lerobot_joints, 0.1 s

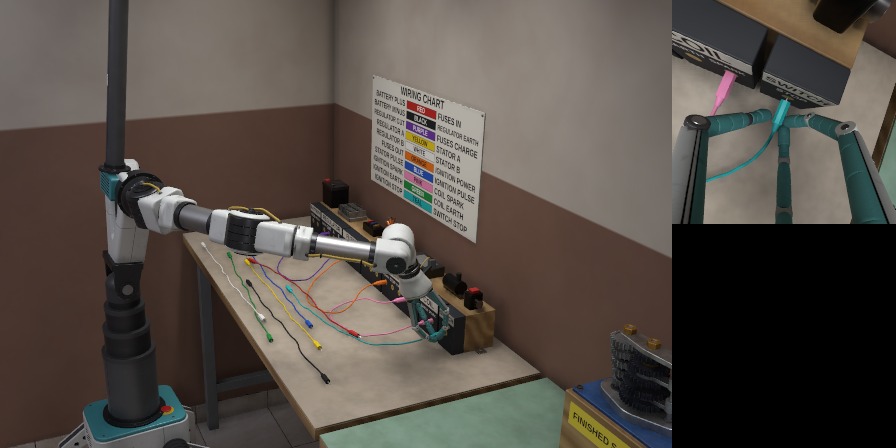R joints 112 73 -120 42 -66 61 -115, 622 -755 51, 38 -8 -92, -19 -98 0, 12, tips 0 -24 199, 5 3 199, -6 3 200. Torso joints 264. Base. Camera -430 -2183 997, 44 83 -34, 88 -47 0
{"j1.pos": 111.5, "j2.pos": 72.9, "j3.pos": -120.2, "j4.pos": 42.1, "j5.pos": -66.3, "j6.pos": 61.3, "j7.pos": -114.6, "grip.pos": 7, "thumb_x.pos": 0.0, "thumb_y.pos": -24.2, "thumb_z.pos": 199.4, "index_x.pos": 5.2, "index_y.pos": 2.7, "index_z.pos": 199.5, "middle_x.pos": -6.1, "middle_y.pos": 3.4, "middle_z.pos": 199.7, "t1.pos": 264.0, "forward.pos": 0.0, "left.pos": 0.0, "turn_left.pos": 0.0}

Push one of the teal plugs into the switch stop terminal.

{"j1.pos": 112.5, "j2.pos": 66.5, "j3.pos": -123.5, "j4.pos": 35.9, "j5.pos": -70.1, "j6.pos": 69.6, "j7.pos": -102.3, "grip.pos": 0, "thumb_x.pos": 0.0, "thumb_y.pos": -19.2, "thumb_z.pos": 199.4, "index_x.pos": 2.1, "index_y.pos": 1.0, "index_z.pos": 199.0, "middle_x.pos": -2.1, "middle_y.pos": 1.4, "middle_z.pos": 199.7, "t1.pos": 264.0, "forward.pos": 0.0, "left.pos": 0.0, "turn_left.pos": 0.0}
